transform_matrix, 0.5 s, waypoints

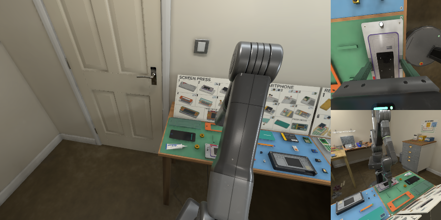R 502 84 25, 0 0 -100, -91 -42 0, 85. Base. Camera -99 52 726, 63 46 -63, 59 -81 0
matrix: 0.421 -0.907 0.000 0.502 -0.907 -0.421 -0.001 0.084 0.001 0.001 -1.000 0.025; gripper: 0.085
base: 0.000 0.000 0.000

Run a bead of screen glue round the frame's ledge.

matrix: 0.420 -0.907 -0.002 0.501 -0.907 -0.420 0.002 0.085 -0.002 0.002 -1.000 0.037; gripper: 0.081
